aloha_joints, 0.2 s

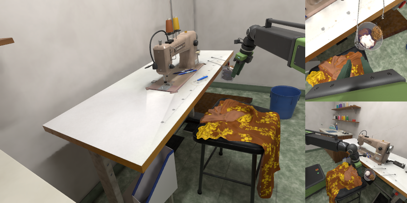R joints 62 275 13 -76 -44, 501 -731 736, 31 -11 -94, -34 -94 0, 35. Torso joints 478. Camera 318 400 1175, 52 -71 -47, -84 -53 -14
[1.084, 0.275, 0.228, -1.324, -0.762, 0.32, 0.478]

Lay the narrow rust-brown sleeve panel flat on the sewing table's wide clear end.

[1.083, 0.275, 0.226, -1.326, -0.761, 0.32, 0.450]
